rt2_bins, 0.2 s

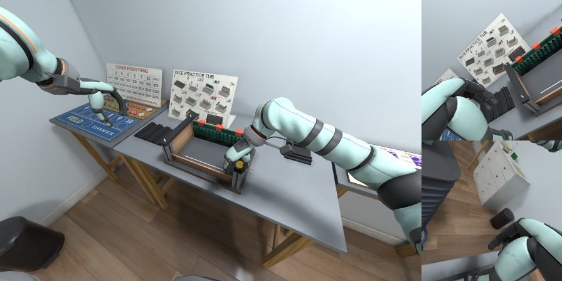R 444 9 147, 0 0 -100, -44 90 0, 27, tips 17 11 105, 12 64 105, 5 36 62. L 429 332 323, 0 0 -100, -100 0 0, 40, tips 13 -13 105, 20 -65 106, 6 -66 106. Base. Camera 168 18 517, 72 17 -67, 20 -98 -3

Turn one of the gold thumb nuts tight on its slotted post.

0 128 138 127 128 128 128 182 125 130 128 128 128 128 128 128 128 128 128 128 128 128 128 127 128 128 128 128 128 128 128 128 128 128 128 128
